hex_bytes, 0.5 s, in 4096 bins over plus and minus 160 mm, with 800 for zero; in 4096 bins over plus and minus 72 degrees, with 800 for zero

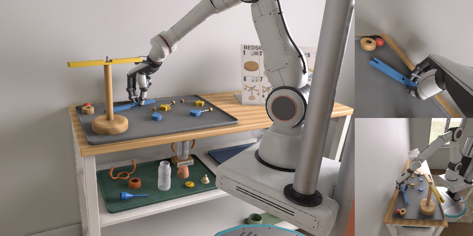R -156 404 1223, 0 100 0, -68 0 73, 17, tips 21 46 177, 34 84 178, 9 84 178, -14 58 81, -31 58 73. Camera 431, 1 36 93, 100 -4 0

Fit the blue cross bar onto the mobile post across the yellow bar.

8357EC58F7B7823793FC38008008008008008008008008008058157F07FA80C7F8
